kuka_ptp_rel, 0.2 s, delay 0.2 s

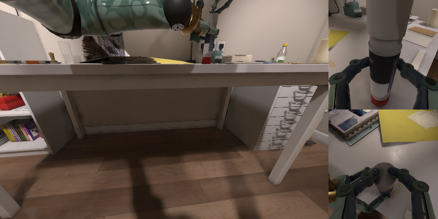R joints 109 -19 -32 39 68 -74 61, 553 208 903, 20 81 -55, 97 -24 0, 8, tips 0 -9 96, 0 10 97. L joints 107 71 -87 123 -164 47 -12, 552 212 834, 98 -12 -15, -12 -99 0, 25, tips 0 18 96, 0 -17 96. Torso joints 87. Head 39 23. Camera 116 59 754, 72 58 -39, 63 -78 0

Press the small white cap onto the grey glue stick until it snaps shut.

R: PTP_REL {A1 -0.02, A2 0.18, A3 -0.01, A4 0.77, A5 -0.07, A6 -0.32, A7 0.55}
R: GRIP(8.9)
L: PTP_REL {A1 0.02, A2 0.11, A3 0.03, A4 0.27, A5 -0.05, A6 0.16, A7 0.04}
L: GRIP(9.3)
